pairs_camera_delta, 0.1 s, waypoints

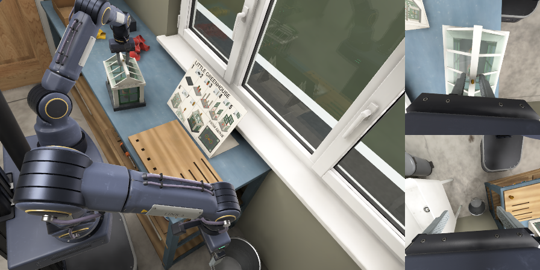R 4 282 741, -16 64 75, -42 -74 53, 110. L -391 -360 1366, -16 63 76, -91 21 -36, 30. Base. Camera 1845, 16 -63 -76

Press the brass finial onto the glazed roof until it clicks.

R: position x=+0 y=+0 z=+0 rotation rx=+0.1 ry=+0.1 rz=+0.0 | L: position x=+5 y=-13 z=-20 rotation rx=+0.0 ry=+0.1 rz=-0.1 | base forward=+0 left=+0 turn_left=+0.0
